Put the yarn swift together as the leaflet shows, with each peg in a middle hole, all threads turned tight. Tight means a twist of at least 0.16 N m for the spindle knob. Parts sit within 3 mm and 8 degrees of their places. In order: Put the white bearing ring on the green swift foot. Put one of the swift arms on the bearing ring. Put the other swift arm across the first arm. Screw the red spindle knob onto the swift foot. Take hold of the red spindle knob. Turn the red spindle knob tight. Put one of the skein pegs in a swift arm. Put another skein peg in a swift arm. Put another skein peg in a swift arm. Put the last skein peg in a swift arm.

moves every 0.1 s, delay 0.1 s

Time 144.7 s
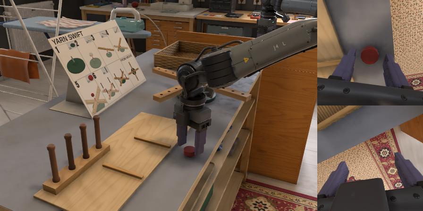C525 R624593613500600500565500576094e651537526 L523622438500600500566500425054e601528425

L500508500
hold
hold
hold
L501500500500500500460
L501500500500500500460
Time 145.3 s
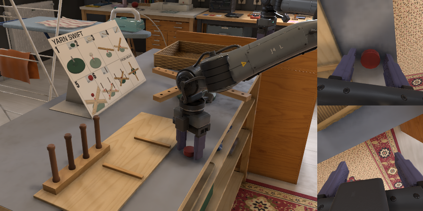C525 R624593613500600500565500576094e651537526 L523624438500600499566499425054e599528423

L500500500500500500460
hold
hold
L500500500500500500460
L500500500500500500490
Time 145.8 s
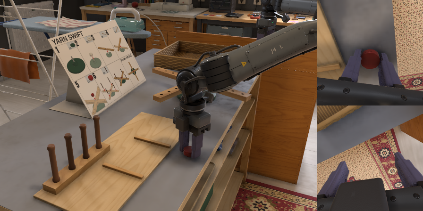C525 R624593613500600500565500576094e651537526 L523624438500600499566499425035e599528423

L500500500500500500490
L500500500500500500490
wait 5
L500485501501497500500
L500471505501494500500
L504472524500489500500
L507478544499485500500
L509483556499483500500
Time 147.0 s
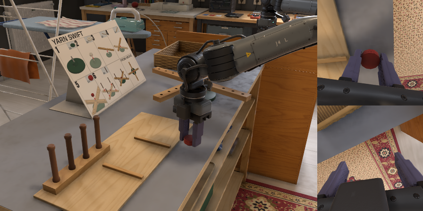C525 R624593613500600500565500576094e651537526 L523615443500600500573500431035e604528430

L509486559500483500500
L509487559501483500500
L509488560501483500500
L509488561500483500500
L510488560500483500500
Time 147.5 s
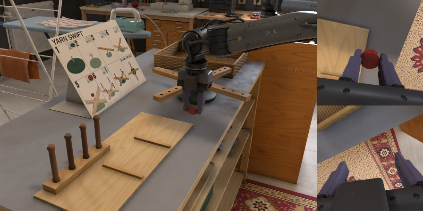C525 R624593613500600500565500576094e651537526 L528607475500600500591500459035e599528424

L510487560501484500500
L510487561501484500500
L510488561500483499500
L509488561500483499500
L509487561501483500500
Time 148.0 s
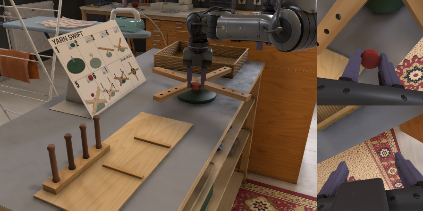C525 R624593613500600500565500576094e651537526 L534599512500600499600500494035e572537434

L510487560501483500500
L510488558500484500500
L508492553500486500500
L505504533501491500500
L503515512
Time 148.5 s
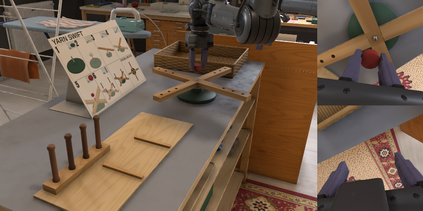C525 R624593613500600500565500576094e651537526 L538594541500600499598500522035e562537456

L501516501500499500500
L500510500
L499506500
L500505499
L500503500
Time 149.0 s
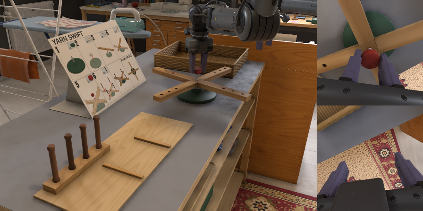C525 R624593613500600500565500576094e651537526 L539600544500600500597500525035e565537460

L500501500
hold
hold
L500505500
L500509501
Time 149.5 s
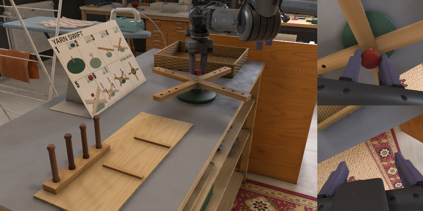C525 R624593613500600500565500576094e651537526 L539601544500600500597500525035e565537460

L500510500
L499508500
L500505500
hold
hold
L500501500500525500500
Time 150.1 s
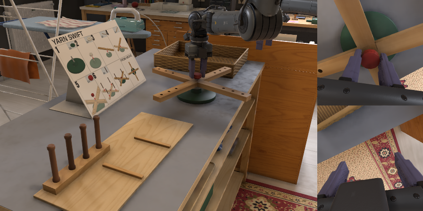C525 R624593613500600500565500576094e651537526 L539605544500600500597500525035e567537461

L500501500500550500500
L500501500501558500500
L500501500501559500500
L500501500500559500500
L500501500500558500500
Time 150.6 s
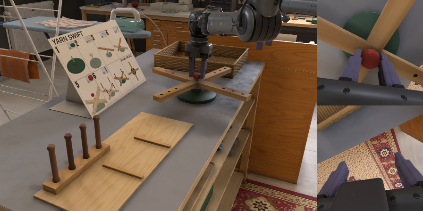C525 R624593613500600500565500576094e651537526 L539605544500600500584500446035e565537459

L500501500500559500500
L500501500500559500500
L500501500500558500500
L500501500500559500500
L500501500500559500500
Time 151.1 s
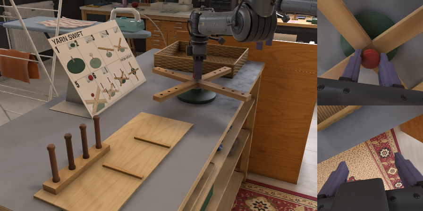C525 R624593613500600500565500576094e651537526 L539605544500600500489500401035e561537459

L500501500500559500500
L500501500500559500500
L500501501500559500500
L500501501500559500500e475494511
L500501501501558500500
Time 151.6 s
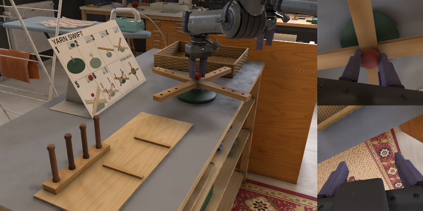C525 R624593613500600500565500576094e651537526 L539605544500600500405500468035e555536462

L500501501500559500500
L500501501500559500500
L500501501500559500500
L500501501500559500500
L500501501500559500500
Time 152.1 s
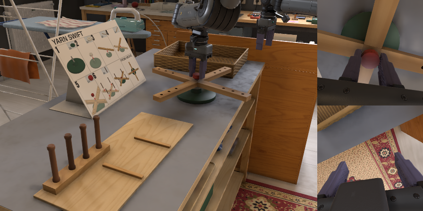C525 R624593613500600500565500576094e651536526 L539605544500600500430500571035e539530468

L500501501500558500500
L500501500500558500500
L500501500500559500500
L500501500500559500500
L500501500500559500500e485488508
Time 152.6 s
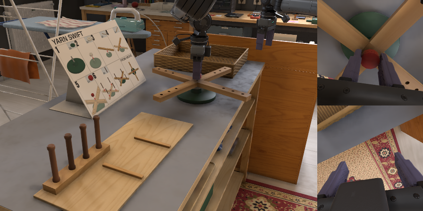C525 R624593613500600500565500576094e651537526 L539605544500600500544500590035e522521473

L500501500500558500500
L500501500500554500500
L500501500500533500500
L500501500500511500500
hold
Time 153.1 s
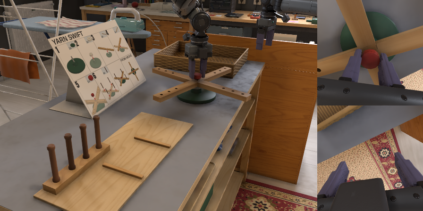C525 R624593613500600500565500576094e651537526 L539606544500600500596500526035e517516476

hold
L500501500500499500510
L500501500500499500509
hold
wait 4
L500501500
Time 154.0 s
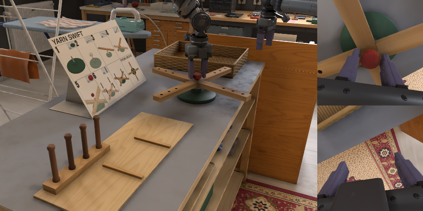C525 R624593613500600500565500576094e651537526 L539606544500600500597500525044e517516476

L500500501500495500500
L500500501500475500500
L500500500500453500500
L501500499500444500500
L500500499500442500500
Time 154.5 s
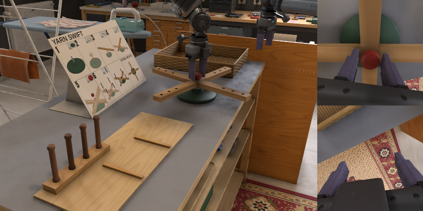C525 R624593613500600500565500576094e651537526 L539606544500600500574500568044e520518475

L500500500500442500500
L500501500500442500500e522515492
L500500500500442500500
L500500500499442500500
L500500500499443500500
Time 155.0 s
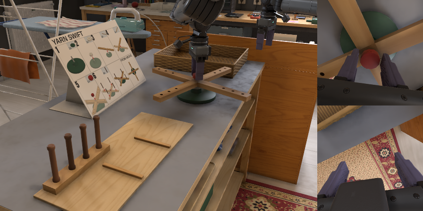C525 R624593613500600500565500576094e651537526 L539606544501600500471500596044e530526470

L501500501500443501500
L500501500500442501500e531514490
L500501500500442500500
L500500499500443500500
L500499500500443501500
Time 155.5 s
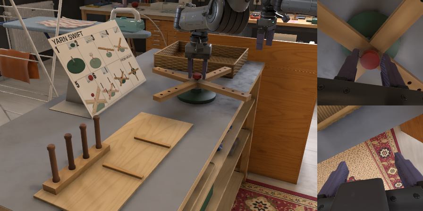C525 R624593613500600500565500576094e651537526 L539606544501600500401501515044e546533466

L500500500500442501500
L500500501500442501500
L500500500500443501500
L500500501501443501500
L500500500501443500500
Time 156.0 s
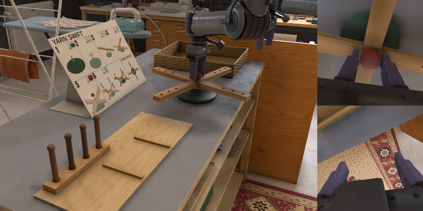C525 R624593613500600500565500576094e651537526 L539606544500600499444500417044e558537461

L500499500500443500500
L500500500500443501500
L500500501500443501500
L500500500500442500500
L500500500500442501500
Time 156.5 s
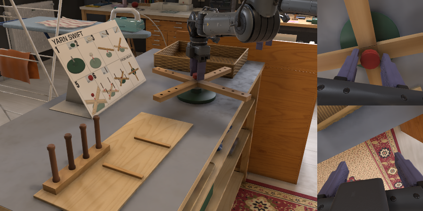C525 R624593613500600500565500576094e651537526 L539606544501600500550499413044e564537458

L500500500500443501500
L499500500500443501500e503500504
L500500501500443500500
L499500500500446500460
L500500500500467500460
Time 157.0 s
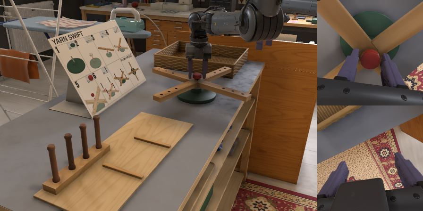C525 R624593613500600500565500576094e651537526 L539606544501600500600499506044e567537461

L500500500499490501460
L500500500499499501500
hold
L500500500500500500464
L500500500500504499500
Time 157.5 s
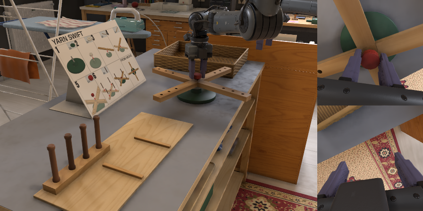C525 R624593613500600500565500576094e651537526 L539606544500600500597501525035e567537463

L500500500500525499500
L500500500500547500500
L500500500500557500500
L500500500500559500500
L500500500500558500500
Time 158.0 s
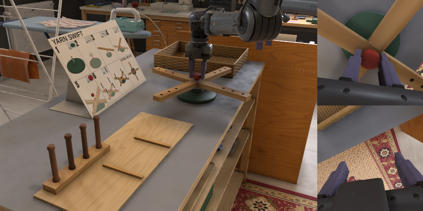C525 R624593613500600500565500576094e651537526 L539606544500600500590500456035e566537460

L500500500500558499500
L499500500500559500500
L499500500500559500500e489499501
L499500500500559500500
L499500500500559500500
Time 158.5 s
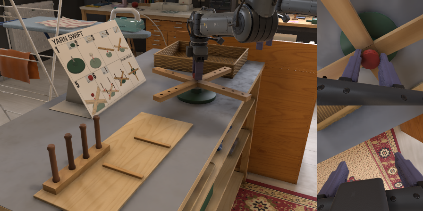C525 R624593613500600500565500576094e651537526 L539606544500600500488500401035e561537459

L499500500500558500500
L499500500500558501500
L499500501500559501500
L499500501500559500500
L500500501500559500500e475494511
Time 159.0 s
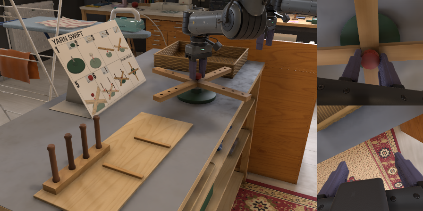C525 R624593613500600500565500576094e651537526 L539606544500600500410500457035e556536461

L500500501500559501500
L500500501500558500500
L500500501501558500500
L500500501501559500500
L500500501500559500500
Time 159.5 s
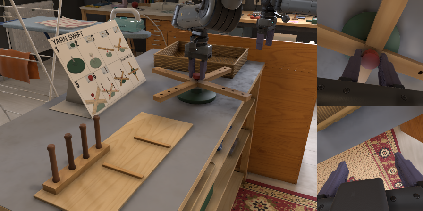C525 R624593613500600500565500576094e651537526 L539606544500600500422500563035e541532467

L500500501500559500500
L500500501500559500500
L501500501501558500500
L501500500501558500500
L501500500500559500500
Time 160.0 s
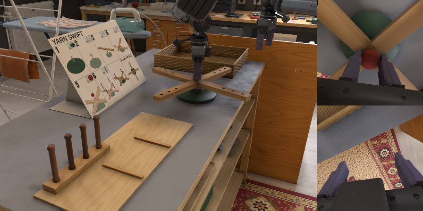C525 R624593613500600500565500576094e651537526 L539606544500600500523500597035e526524472

L501500500500558500500
L500500500500558500500
L500500500500554500500e488489507
L500500500500533500500
L500500500500511500500
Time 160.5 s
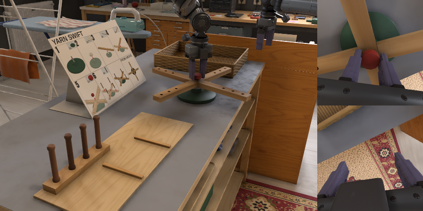C525 R624593613500600500565500576094e651537526 L539606544500600500596500529035e517516476

hold
hold
L500500500500500500510
L500500500500500500509
hold
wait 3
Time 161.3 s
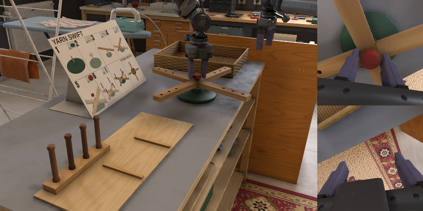C525 R624593613500600500565500576094e651537526 L539606544500600500597500525044e517515477

L500500500500487500500
L500500500500463500500
L501500500500447500500
L501501500500442500500
L500501500500442500500
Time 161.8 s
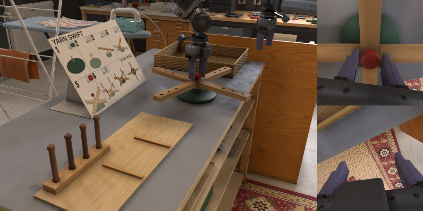C525 R624593613500600500565500576094e651537526 L539606544500600500574500567044e520519475

L499500499500442500500e520515490
L500500500500442500500
L501500500500442500500
L500500500500442501500
L500500500500443501500
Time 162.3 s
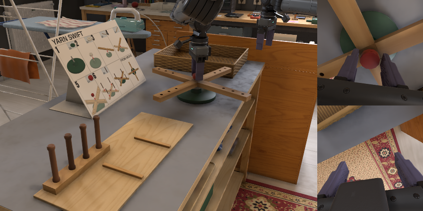C525 R624593613500600500565500576094e651537526 L539606544501600500471500596044e531527470

L500500500500443500500
L500500500500442500500
L500501500500442500500
L500501500500442501500
L500500500500442501500
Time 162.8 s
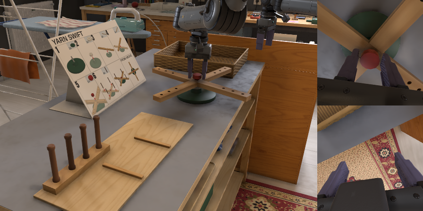C525 R624593613500600500565500576094e651537526 L539606544501600500401501515044e546533466

L500499500500443500500
L500499500500443500500
L500500500500443501500
L500500501500443501500
L500500501500443501500
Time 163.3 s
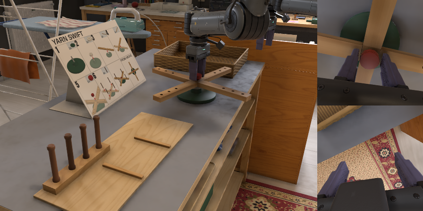C525 R624593613500600500565500576094e651537526 L539606544501600499444500417044e558537461

L500500501501443501500
L500500500501443501500
L500500500500442501500
L500500500500442500500
L500500500500443500500
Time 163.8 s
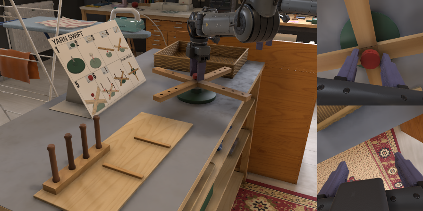C525 R624593613500600500565500576094e651537526 L539606544500600500550500413044e564537459

L500500500500443501500
L500500500500442501500
L500500500500442500500e503499506
L500500500500456500460
L499500500499480500460
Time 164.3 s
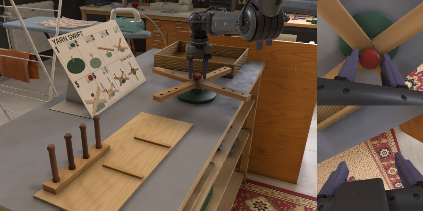C525 R624593613500600500565500576094e651537526 L539606544500600500600500507044e567537461

L499500500499496500460
L499500500500500501500
L500500500500500501490
L500500500500500500490
L500500500500514500490
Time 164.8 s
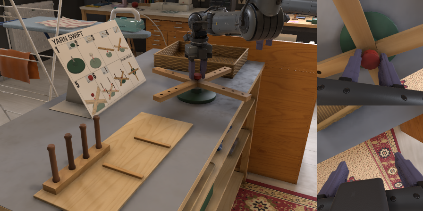C525 R624593613500600500565500576094e651537526 L539606544500600500597500525035e568537462

L500500500500538501500
L500500500500553500500
L500500500500557500500
L500500500500559500500
L500500500500559500500
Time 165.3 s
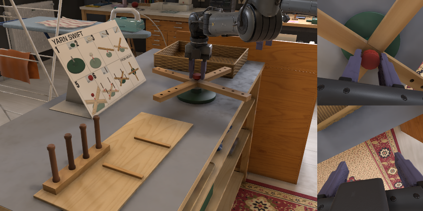C525 R624593613500600500565500576094e651537526 L539606544500600500590500456035e566537459

L499500500500558500500
L499500500500558500500
L499500500500559500500
L499500500500559500500
L499500500500558500500e486498505
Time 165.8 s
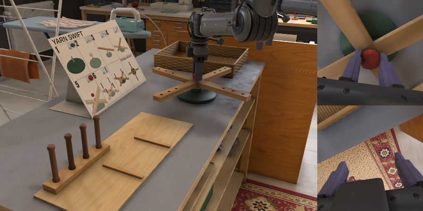C525 R624593613500600500565500576094e651537526 L539606544500600500499500400035e562537459

L499500500500559500500
L499500501500559500500
L499500501500558500500
L500500501501559500500
L500500501501559500500e473493510
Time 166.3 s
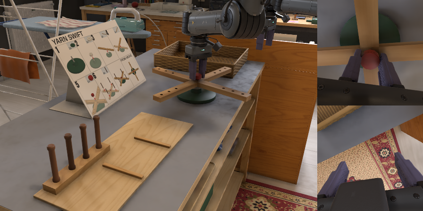C525 R624593613500600500565500576094e651537526 L539606544500600500410500457035e554536462

L500500501500558500500
L500500501500559500500
L500500501500559500500
L500500501500558500500
L500500501500559500500
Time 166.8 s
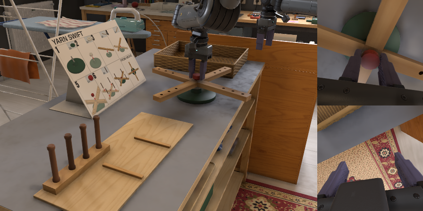C525 R624593613500600500565500576094e651537526 L539606544500600500422500563035e539531468

L500500501500559500500
L501500501500558500500
L501500500500558500500
L501500500500558500500
L501500500500558500500
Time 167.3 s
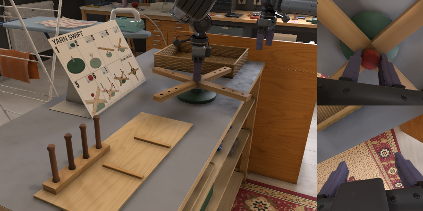C525 R624593613500600500565500576094e651537526 L539607544500600500523500597035e524522472

L501500500500558500500e486487508
L500500500500558500500
L500500500500545500500
L500500500500521500500
hold
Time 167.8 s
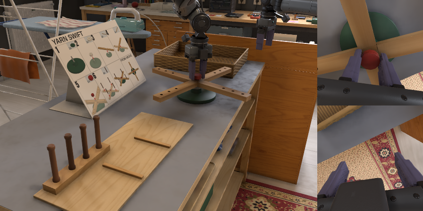C525 R624593613500600500565500576094e651537526 L539607544500600500596500529035e517515477

hold
L500500500500500500510
L500500500500500500509
hold
hold
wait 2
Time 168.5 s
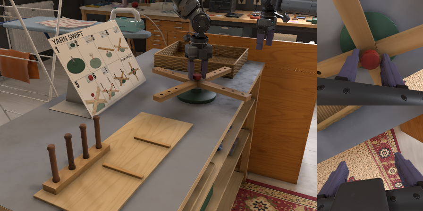C525 R624593613500600500565500576094e651537526 L539607544500600500597500525044e516515477

L500500500500496500500
L500500500500475500500
L500500500500453500500
L500500499500444500500
L500500500500442500500
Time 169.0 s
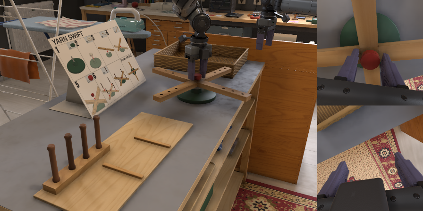C525 R624593613500600500565500576094e651537526 L539607544500600500581500559044e519517475

L500500500500442500500e519516491
L500500500500442500500
L501501500500442500500
L500500500500443500500
L500500500500442500500
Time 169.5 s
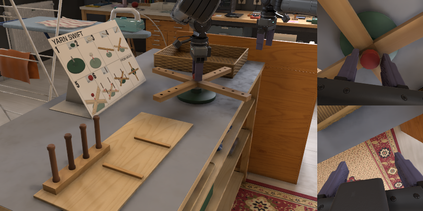C525 R624593613500600500565500576094e651537526 L539607544500600500482500598044e529526470

L500500500500442500500e529514492
L500500500500442500500
L501500500500443501500
L500500500499443501500
L500500500500442500500
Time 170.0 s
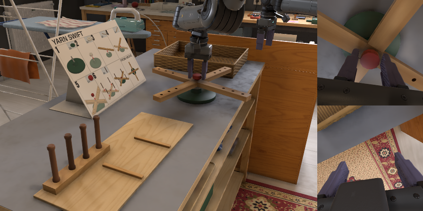C525 R624593613500600500565500576094e651537526 L539607544500600500404500526044e544533466

L500500500500442500500
L500500500500443501500
L500500501500443501500
L500500501501443501500
L500500501501443501500
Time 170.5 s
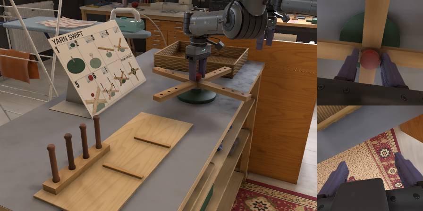C525 R624593613500600500565500576094e651537526 L539607544501600499435500424044e557536461

L500500500500443501500
L500500500500443500500
L500500500500443500500
L500500500500442501500
L500500501500442501500
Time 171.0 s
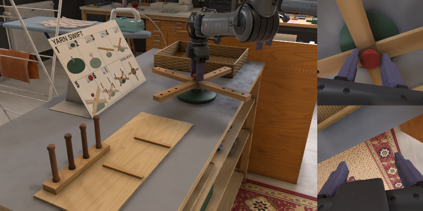C525 R624593613500600500565500576094e651537526 L539607544501600500540499408044e564537459

L500499501500443501500
L500499500500443501500e503500503
L499500500500443501500
L499500500500446500460
L500500500500467500460
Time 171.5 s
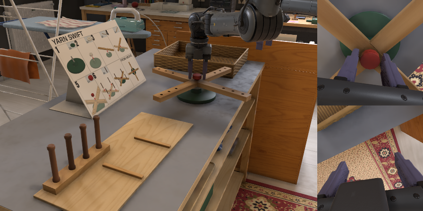C525 R624593613500600500565500576094e651537526 L539607544500600500600500496044e567537461

L500501500500490500460
L499500499500499501462
hold
hold
L500500500499505500500
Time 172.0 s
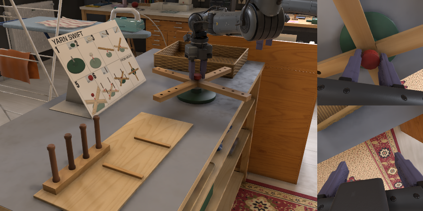C525 R624593613500600500565500576094e651537526 L539607544500600500597500526035e568537462

L500500500499525500500
L500500500500547500500
L500500500500557500500
L500500500500558500500
L500500500500558500500
